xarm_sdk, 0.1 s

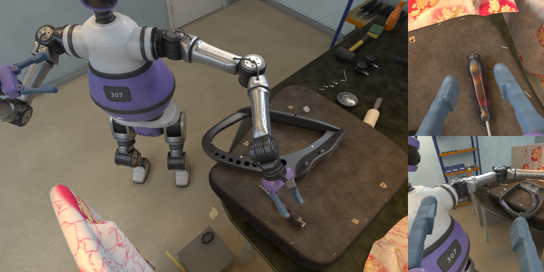R 374 -63 469, -51 86 -7, 80 45 -40, 100. L 610 701 182, 50 50 -71, 71 -71 0, 50. Camera 941 490 983, -58 -9 -81, -11 99 -3
right.set_servo_cartesian([373.5, -63.3, 468.7, -100.0, -66.2, 40.1])
right.set_gripper_position(850)
left.set_servo_cartesian([610.4, 700.8, 182.5, 180.0, -44.8, 45.1])
left.set_gripper_position(424)

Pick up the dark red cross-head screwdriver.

right.set_servo_cartesian([373.4, -63.5, 468.6, -100.0, -66.2, 40.1])
left.set_servo_cartesian([610.3, 701.5, 181.5, 180.0, -44.9, 45.1])
